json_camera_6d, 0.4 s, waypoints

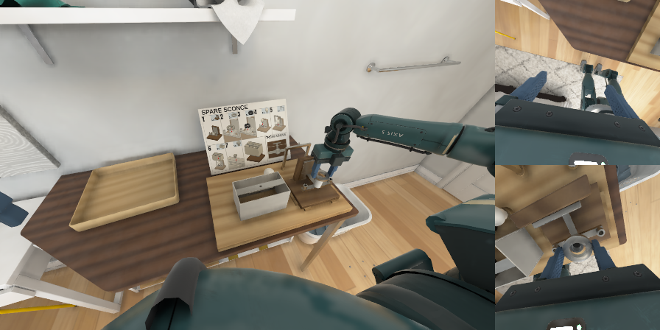R 271 31 600, -1 73 68, 99 -8 9, 53. L -365 79 202, 0 73 68, 95 -21 23, 110. Base. Camera 573, 0 -73 -68
{"right": {"position": [0.271, 0.031, 0.600], "rotation": [-0.120, -0.674, 0.729, 0.993, -0.078, 0.092], "gripper": 0.053}, "left": {"position": [-0.365, 0.079, 0.202], "rotation": [-0.308, -0.646, 0.699, 0.951, -0.209, 0.226], "gripper": 0.110}, "base": [0.000, 0.000, 0.000]}

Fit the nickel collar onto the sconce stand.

{"right": {"position": [0.270, 0.042, 0.605], "rotation": [-0.120, -0.675, 0.728, 0.993, -0.077, 0.092], "gripper": 0.043}, "left": {"position": [-0.365, 0.079, 0.202], "rotation": [-0.308, -0.646, 0.699, 0.951, -0.209, 0.226], "gripper": 0.110}, "base": [0.000, 0.000, 0.000]}
